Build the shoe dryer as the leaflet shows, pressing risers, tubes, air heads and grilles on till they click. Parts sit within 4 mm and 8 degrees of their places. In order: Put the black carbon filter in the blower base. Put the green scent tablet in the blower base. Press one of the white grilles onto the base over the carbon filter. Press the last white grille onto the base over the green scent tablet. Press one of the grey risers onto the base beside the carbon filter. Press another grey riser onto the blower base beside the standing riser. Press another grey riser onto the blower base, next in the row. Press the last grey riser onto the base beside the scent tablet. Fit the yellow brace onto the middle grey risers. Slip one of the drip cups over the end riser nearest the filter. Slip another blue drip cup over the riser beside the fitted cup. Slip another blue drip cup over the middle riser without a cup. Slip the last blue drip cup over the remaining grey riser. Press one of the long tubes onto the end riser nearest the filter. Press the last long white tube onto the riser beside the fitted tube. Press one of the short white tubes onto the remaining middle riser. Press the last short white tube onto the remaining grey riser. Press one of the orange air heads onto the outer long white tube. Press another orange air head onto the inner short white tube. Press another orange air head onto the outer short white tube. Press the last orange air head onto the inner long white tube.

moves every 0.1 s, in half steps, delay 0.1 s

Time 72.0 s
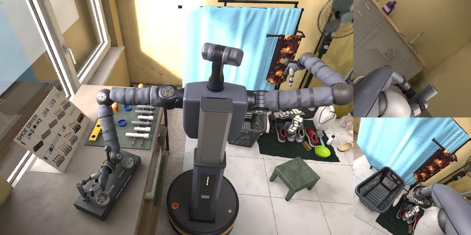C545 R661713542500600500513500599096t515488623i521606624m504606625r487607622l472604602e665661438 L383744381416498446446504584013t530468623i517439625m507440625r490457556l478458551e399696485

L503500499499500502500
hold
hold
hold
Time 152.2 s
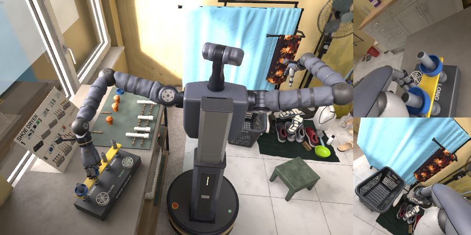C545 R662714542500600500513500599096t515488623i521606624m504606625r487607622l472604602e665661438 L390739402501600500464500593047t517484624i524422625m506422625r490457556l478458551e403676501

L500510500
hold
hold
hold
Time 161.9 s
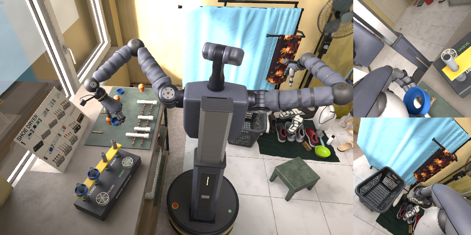C545 R662714542500600500513500599096t515488623i521606624m504606625r487607622l472604602e665661438 L408724469502600504411499545048t515485624i524422625m506422625r490458556l478458551e436655538

L482480397496494502500e436510441
L482484397496496502500e438512437
L482488397e438518433
L482494397496500500500e442524431
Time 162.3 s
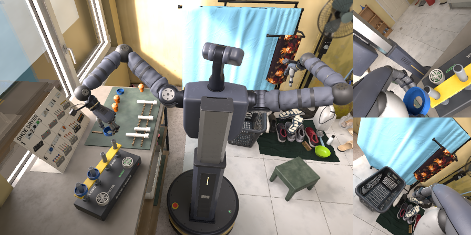C545 R662714542500600500513500599096t515488623i521606624m504606625r487607622l472604602e665661438 L404720447500600502409499541048t515485624i524422625m506422625r490458556l478458551e422657525

L484504405e448530432
L487514419497498501500e455532439
L490522444
L496528469
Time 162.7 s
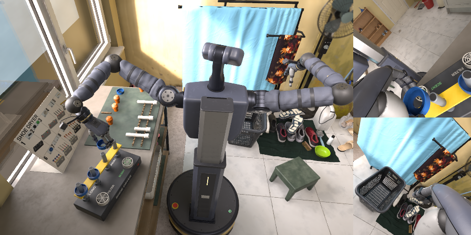C545 R662714542500600500513500599096t515488623i521606624m504606625r487607622l472604602e665661438 L401720426500600501409500541048t515485624i524422625m506422625r490458556l478458551e410663510

L499520487
hold
hold
hold
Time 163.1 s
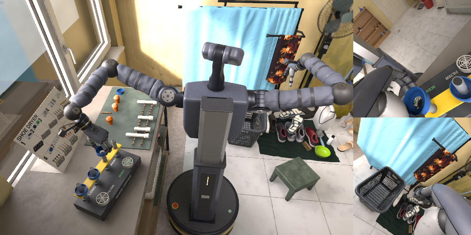C545 R662714542500600500513500599096t515488623i521606624m504606625r487607622l472604602e665661438 L400724422500600500409500540048t515485624i524422625m506422625r490458556l478458551e408666507

hold
L499504502
L499506502
L497508501
L498510499
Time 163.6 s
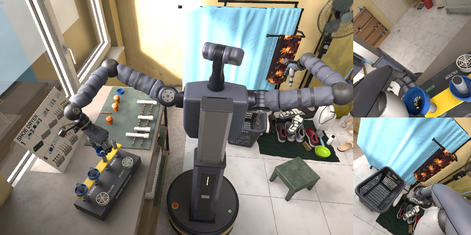C545 R662714542500600500513500599096t515488623i521606624m504606625r487607622l472604602e665661438 L400725422500600500409500540048t515485624i524422625m506422625r490458556l478458551e408666507

L500512500
L502512501
L500512500
L500510500
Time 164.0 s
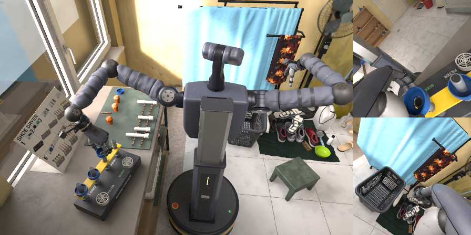C545 R662714542500600500513500599096t515488623i521606624m504606625r487607622l472604602e665661438 L400727422500600500409500540048t515485624i524422625m506422625r490458556l478458551e407666507

L500510500
hold
hold
L500502500
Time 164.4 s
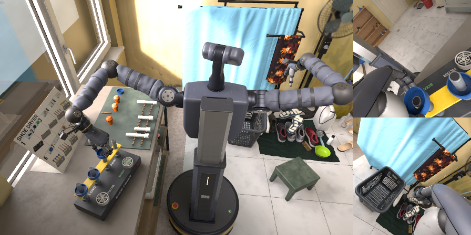C545 R662714542500600500513500599096t515488623i521606624m504606625r487607622l472604602e665661438 L400729422500600500409500540048t515485624i524422625m506422625r490458556l478458551e407667507

L501512498
L501524498
L500530500
L499532502
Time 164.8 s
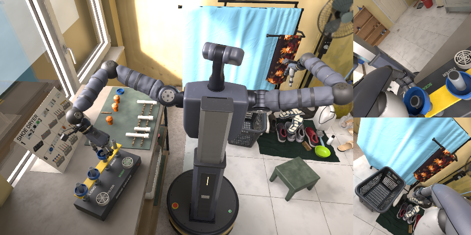C545 R662714542500600500513500599096t515488623i521606624m504606625r487607622l472604602e665661438 L400732422500600500408500540048t515485624i524422625m506422625r490458556l478458551e407668506

L499534502e497504493
L500534500e496502491
L500528500
L501520498
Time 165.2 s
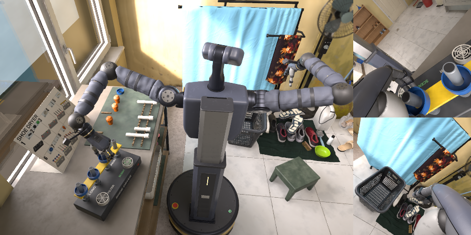C545 R662714542500600500513500599096t515488623i521606624m504606625r487607622l472604602e665661438 L400739422500600500409500540048t515485624i524422625m506422625r490458556l478458551e406669505

L500510500
hold
hold
hold
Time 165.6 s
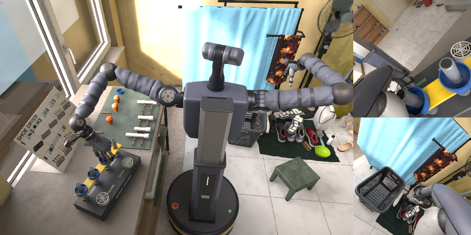C545 R662714542500600500513500599096t515488623i521606624m504606625r487607622l472604602e665661438 L400742422500600500409500540048t515485624i524422625m506422625r490458556l478458551e406669504

Lt501489499i499506500m500505499
L500498500t500501500i500501500m500501500
Lt500501500i500499500m500499500
L500494500t500502500i500497500m500497500
L500474500t500503500i500496500m500496500
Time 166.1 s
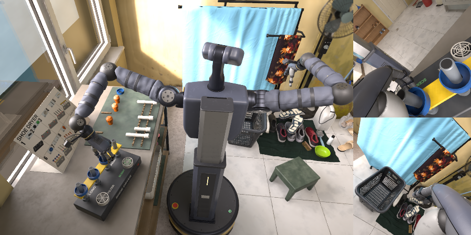C545 R662714542500600500513500599096t515488623i521606624m504606625r487607622l472604602e665661438 L400742422500600500409500540051t515487624i524421625m506421625r490458556l478458551e406669505

L500450500t500506500i500493500m500493500r500501502l500501501
L502424501i500495500r500503503l501502505
L500408507500502500500t500503500m500497500r500501506l500501504e515474517
L499420539501512503500t500503500i500497500m500497500r500501504l501502504e534454540
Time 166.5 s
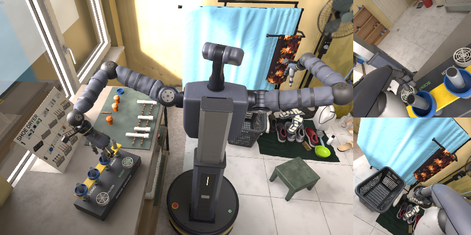C545 R662714542500600500513500599096t515488623i521606624m504606625r487607622l472604602e665661438 L400732422500600500408500540062t515492624i524415625m506415625r490459558l478460552e407668506

L497446573501522506500r500500503l500501504e555446570
L495472598500528507500r500500502l501501504e566464591
L494494607500532507500r500500502e570486596
L493506606501532506500r500500502e574490589
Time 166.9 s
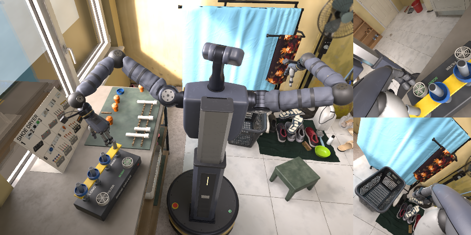C545 R662714542500600500513500599096t515488623i521606624m504606625r487607622l472604602e665661438 L399719436496600501415496553067t515495624i524412625m506412625r490460563l478461558e418658520

L491510605501532506500r500500502e579488578
L491512605502532504500r500500502e581488567
L494514605501532503500e581494560
L494516605501534503500e580498553
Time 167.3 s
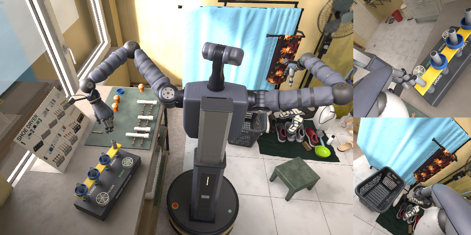C545 R662714542500600500513500599096t515488623i521606624m504606625r487607622l472604602e665661438 L397721459492600503431493572068t515495624i524412625m506412625r490460565l479461559e435656538

L493516606502534501500e577502546
L491516605502534501500e574504539
L491518605500534500500e570508535
L491518605500536500500e566508527
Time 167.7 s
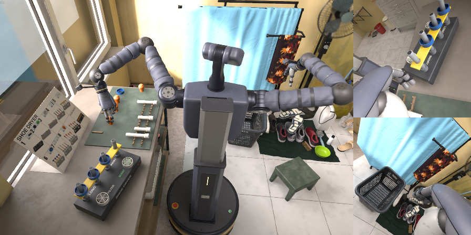C545 R662714542500600500513500599096t515488623i521606624m504606625r487607622l472604602e665661438 L395725485492600505454492589068t515495624i524412625m506412625r490460566l479461559e456658550

L491518605500536500500e561510524
L492518603502536501500e554512520
L490520602502536501500e549514516
L489520604500536500500e542514512
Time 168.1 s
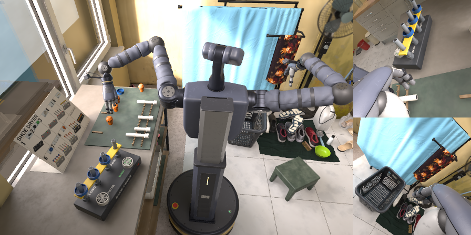C545 R662714542500600500513500599096t515488623i521606624m504606625r487607622l472604602e665661438 L394729505493600506477492597068t515495624i524412625m506412625r490460566l479461559e465660554

L491520605500536500500e536516511
L492520603500536500500e531516510
L492522603498536499500e522518509
L492524603498536499500e518522509
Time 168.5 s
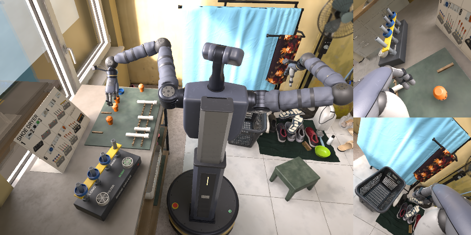C545 R662714542500600500513500599096t515488623i521606624m504606625r487607622l472604602e665661438 L391734531495600507507493600068t515495624i524412625m506412625r490460566l479461559e475665557

L492526603500536500500e514524508
L492526603500536500500e508528510
L492526603498536499500e502528508
L491530601498536499500e497530508
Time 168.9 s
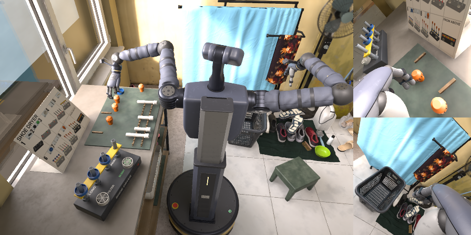C545 R662714542500600500513500599096t515488623i521606624m504606625r487607622l472604602e665661438 L390739551498600507530494595068t515495624i524412625m506412625r490460566l479461559e477669559

L492532599498534499500e493534507
L494534600497534501500e489536507
L494538600497536501500e485540505
L493544597497536501500e478550505
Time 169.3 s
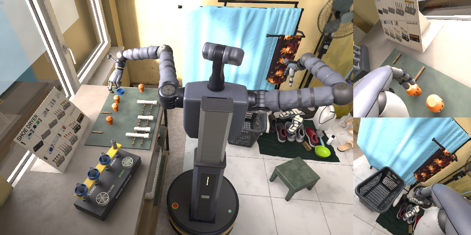C545 R662714542500600500513500599096t515488623i521606624m504606625r487607622l472604602e665661438 L389746573500600504554497584068t515495624i524412625m506412625r490460566l479461559e475677561

L494548593496534502500e475566506
L494550581497530501500e476570501
L495552568497524501500e470568495
L497548543497516501500e473554495
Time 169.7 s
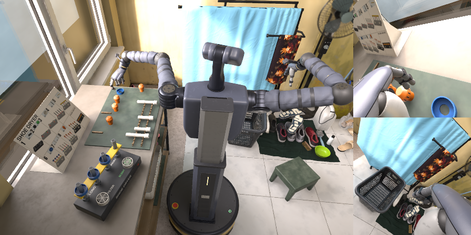C545 R662714542500600500513500599096t515488623i521606624m504606625r487607622l472604602e665661438 L388756593500600501574499568068t515495624i524412625m506412625r490460566l479461559e470690561

L498540522500510500500
L497522508
hold
hold
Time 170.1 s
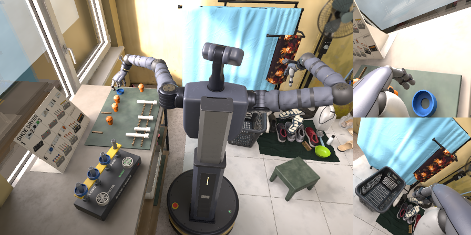C545 R662714542500600500513500599096t515488623i521606624m504606625r487607622l472604602e665661438 L387764599500600500579500561068t515495624i524412625m506412625r490460566l479461559e465699560

hold
L497510501
L496520500
L496528500
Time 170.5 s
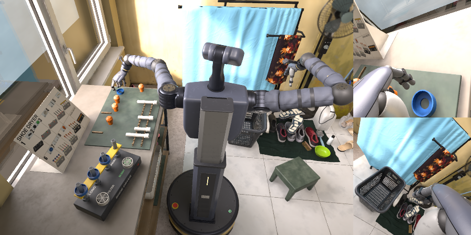C545 R662714542500600500513500599096t515488623i521606624m504606625r487607622l472604602e665661438 L387765599500600500579500561068t515495624i524412625m506412625r490460566l479461559e465699560

L498532499t500496500i500505500m500504500
L500528500t500488500i500512500m500512500
L500520500i500512500m500512500
L500512500t500498500i500501500m500501500
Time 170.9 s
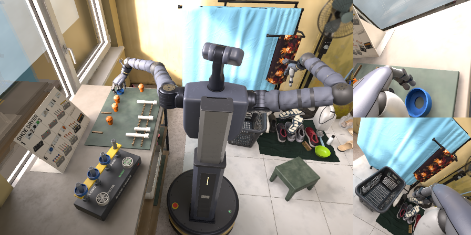C545 R662714542500600500513500599096t515488623i521606624m504606625r487607622l472604602e665661438 L386771599500600500579500561059t515491625i524417625m506416625r490460566l479461559e463703559

Lt500492499i499503500m500502499r500499499l500499499
Lt501483497i499507499m500506498r500500497l500500498
Lt501479497i499510499m500510498l501500497
Li499510499r500500497l501500497
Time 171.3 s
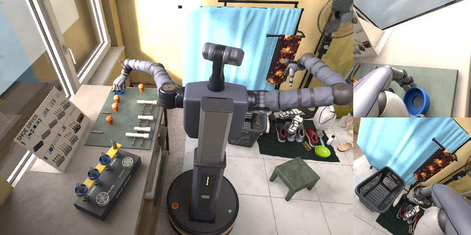C545 R662714542500600500513500599096t515488623i521606624m504606625r487607622l472604602e665661438 L386773599500600500579500561049t515485624i524421625m506420625r490460565l479461558e462704559

Lt502479496i499513498m500512497r500500497
Lr500500497l500500498
Li499512498r500500497l500500498
L500496500m500511498l500500498
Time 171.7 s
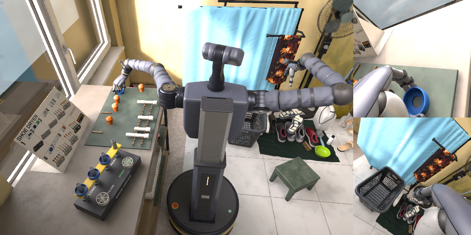C545 R662714542500600500513500599096t515488623i521606624m504606625r487607622l472604602e665661438 L386773599500600500579500561048t515484624i524422625m506421625r490460561l479461555e462704559

L500472500r500499497l500499498
L499446494500498500500e511460509
L500426474499492497500
L501418449496484495500r499499499l500499499
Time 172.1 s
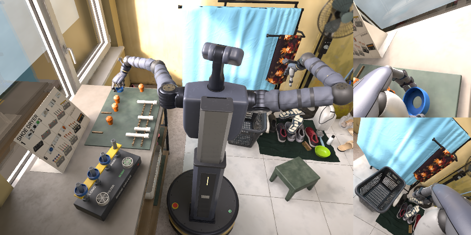C545 R662714543500600500513500599096t515488623i521606624m504606625r487607622l472604602e665661438 L386765598500600500578500563048t515484624i524422625m507421625r490459558l479460552e464700560

L500426425494476494500
L500440410493472493500e518448502
L502452402493472493500r500499499l500499499
L504458399493474496500
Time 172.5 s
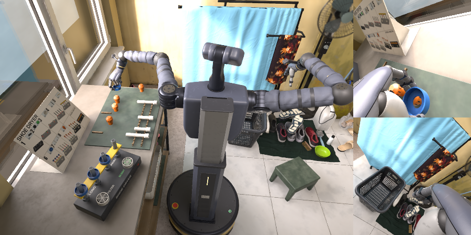C545 R662714542500600500513500599096t515488623i521606624m504606625r487607622l472604602e665661438 L386750581505600497566499575048t515484624i524422625m507421625r490459557l478459552e469688561

L505462397497476498500e524464499
L506466395498480499500e523464498
L507468394497482501500e521466497
L507470394496482502500e517470496
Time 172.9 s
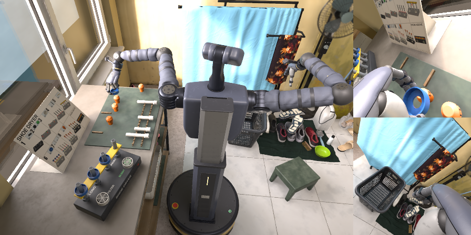C545 R662714542500600500513500599096t515488623i521606624m504606625r487607622l472604602e665661438 L388742559507600496552499585048t515484624i524422625m507421625r490458556l478458551e474680561

L509472395497484501500
L510474393499484502500
L512474394499482502500e503476495
L513474393499482502500e497472493
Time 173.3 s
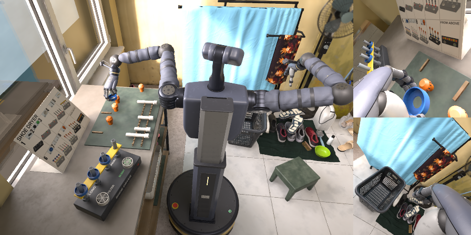C545 R662714542500600500513500599096t515488623i521606624m504606625r487607622l472604602e665661438 L390736535507600497541500591048t515484624i524422625m507421625r490458556l478458551e477674560

L513474393499480502500e490478494
L515476394498480503500e485480493
L516478395498478503500e481480493
L519478394499476502500e473478490
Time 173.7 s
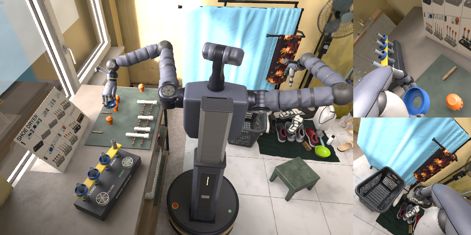C545 R662714542500600500513500599096t515488623i521606624m504606625r487607622l472604602e665661438 L393731512505600497527501596048t515484624i524422625m507421625r490458556l478458551e475668558

L520476392499474502500e469478490
L522476393501474503500e461480487
L522478393501474503500e455482486
L524480394498472503500e448484482
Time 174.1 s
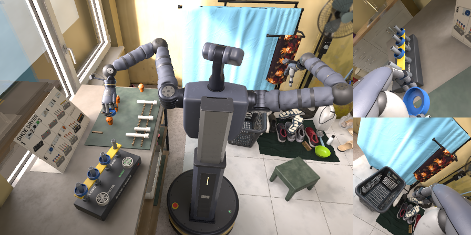C545 R662714542500600500513500599096t515488623i521606624m504606625r487607622l472604602e665661438 L398726489504600499508501600048t515484624i524422625m507421625r490458556l478458551e468663556

L525482395498470503500e441484477
L525482395501470503500e433484472
L525484393501470503500e425486465
L525488393499470502500e422488458
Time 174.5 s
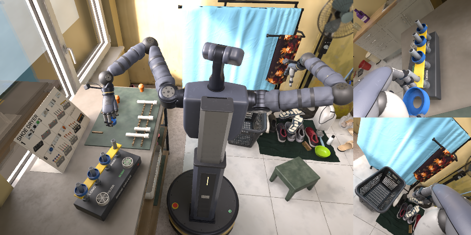C545 R662714542500600500513500599096t515488623i521606624m504606625r487607622l472604602e665661438 L403721466502600500486500599048t515484624i524422625m507421625r490458556l478458551e455659551

L524496402499472502500e423492454
L521504414499476502500e429498455
L515516439499484502500
L509524463499490502500
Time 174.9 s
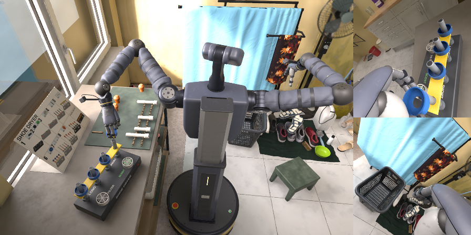C545 R662714542500600500513500599096t515488623i521606624m504606625r487607622l472604602e665661438 L408721446501600500467500594048t515484624i524422625m507421625r490458556l478458551e438656541

L505516484
hold
L500500500
hold
